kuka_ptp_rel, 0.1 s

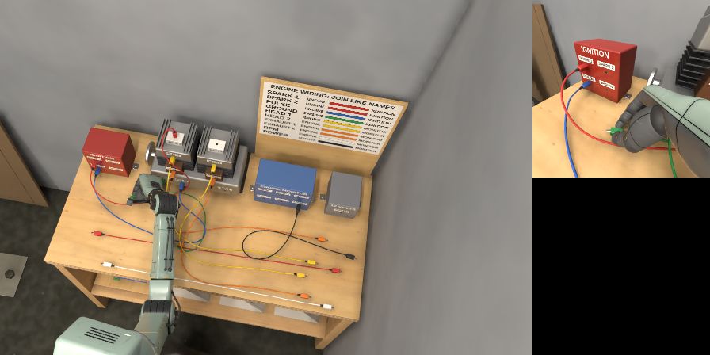R joints -18 22 83 26 -69 8, 646 327 19, -20 46 -87, 94 34 -3, 0, tips 20 42 149, 23 70 151, 8 52 80, -14 50 71. Torso joints 588. Base. Camera 36 -247 1746, 43 8 -90, 30 -95 6

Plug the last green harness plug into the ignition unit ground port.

; hold
